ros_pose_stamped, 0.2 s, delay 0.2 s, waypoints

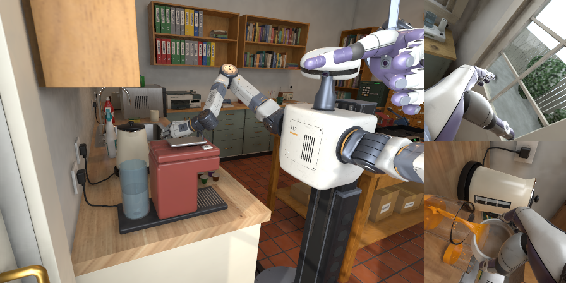R 497 -438 149, 2 -84 -54, 100 2 0, 81, tips 16 2 125, 21 100 126, 4 96 126, -12 94 122, -27 94 108. L 519 411 486, 96 -12 -25, -11 -99 4, 96, tips 15 12 123, 21 -106 124, 4 -106 125, -13 -107 122, -28 -104 102. Base. Camera 770 593 478, -40 -86 -31, -91 41 3
right_pose: {position: {x: 0.4968, y: -0.4384, z: 0.1488}, orientation: {x: 0.614, y: 0.627, z: -0.334, w: 0.344}}
right_gripper: {position: 0.0806}
right_thumb: {thumb_x: 0.0156, thumb_y: 0.0024, thumb_z: 0.1245}
right_index: {index_x: 0.0207, index_y: 0.0997, index_z: 0.1261}
right_middle: {middle_x: 0.0040, middle_y: 0.0963, middle_z: 0.1257}
right_ring: {ring_x: -0.0124, ring_y: 0.0936, ring_z: 0.1216}
right_little: {little_x: -0.0274, little_y: 0.0937, little_z: 0.1076}
left_pose: {position: {x: 0.5191, y: 0.4111, z: 0.4861}, orientation: {x: 0.790, y: -0.032, z: 0.610, w: 0.050}}
left_gripper: {position: 0.0960}
left_thumb: {thumb_x: 0.0150, thumb_y: 0.0120, thumb_z: 0.1231}
left_index: {index_x: 0.0211, index_y: -0.1057, index_z: 0.1242}
left_middle: {middle_x: 0.0040, middle_y: -0.1062, middle_z: 0.1253}
left_ring: {ring_x: -0.0126, ring_y: -0.1069, ring_z: 0.1216}
left_little: {little_x: -0.0282, little_y: -0.1044, little_z: 0.1022}
base: {forward: 0.0000, left: 0.0000, turn_left: 0.000}

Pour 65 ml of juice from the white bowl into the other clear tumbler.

right_pose: {position: {x: 0.4967, y: -0.4314, z: 0.1485}, orientation: {x: 0.581, y: 0.596, z: -0.387, w: 0.396}}
right_gripper: {position: 0.0655}
right_thumb: {thumb_x: 0.0169, thumb_y: 0.0456, thumb_z: 0.1174}
right_index: {index_x: 0.0198, index_y: 0.0890, index_z: 0.1283}
right_middle: {middle_x: 0.0039, middle_y: 0.0815, middle_z: 0.1253}
right_ring: {ring_x: -0.0124, ring_y: 0.0934, ring_z: 0.1217}
right_little: {little_x: -0.0278, little_y: 0.0949, little_z: 0.1066}
left_pose: {position: {x: 0.5188, y: 0.4114, z: 0.4863}, orientation: {x: 0.790, y: -0.032, z: 0.610, w: 0.051}}
base: {forward: 0.0000, left: -0.0001, turn_left: 0.000}
